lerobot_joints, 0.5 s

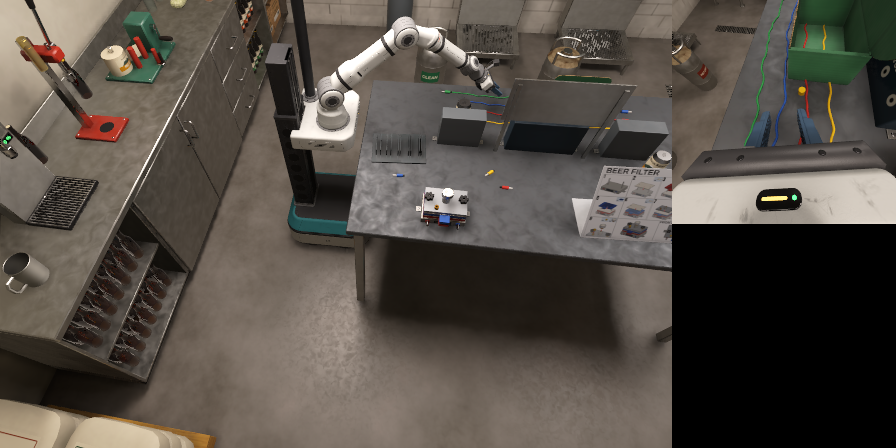R joints -17 48 82 114 -6 68, 827 207 111, 73 11 -67, 19 -98 4, 38. Torso joints 507. Base. Camera 375 -1452 1493, -13 51 -85, 99 14 -6
{"j1.pos": -16.8, "j2.pos": 47.7, "j3.pos": 82.0, "j4.pos": 114.5, "j5.pos": -6.5, "j6.pos": 67.8, "grip.pos": 34, "t1.pos": 507.4, "forward.pos": 0.0, "left.pos": 0.0, "turn_left.pos": 0.0}

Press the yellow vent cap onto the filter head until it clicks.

{"j1.pos": -15.1, "j2.pos": 61.9, "j3.pos": 60.5, "j4.pos": 126.4, "j5.pos": -15.4, "j6.pos": 62.8, "grip.pos": 34, "t1.pos": 507.4, "forward.pos": 0.2, "left.pos": 0.0, "turn_left.pos": 0.0}
